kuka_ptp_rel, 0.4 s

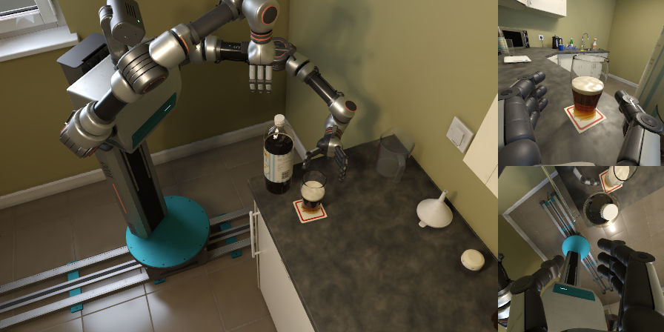R joints 140 -11 -104 54 143 -102 131, 519 93 425, 0 0 -100, 40 -92 0, 51, tips 0 -35 145, 23 33 147, 0 34 147, -23 33 146. L joints 91 27 -120 48 -148 -63 -23, 744 103 123, 20 -98 0, -98 -20 0, 105, tips 0 62 145, 23 -60 147, 0 -60 147, -23 -60 147. Torso joints 689. Base. Camera 1010 -816 1250, -34 55 -76, 87 48 -4

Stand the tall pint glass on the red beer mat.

R: GRIP(50.6)
L: PTP_REL {A1 0.58, A2 1.32, A3 -0.28, A4 -1.00, A5 -0.68, A6 -2.01, A7 1.31}
L: GRIP(105.8)
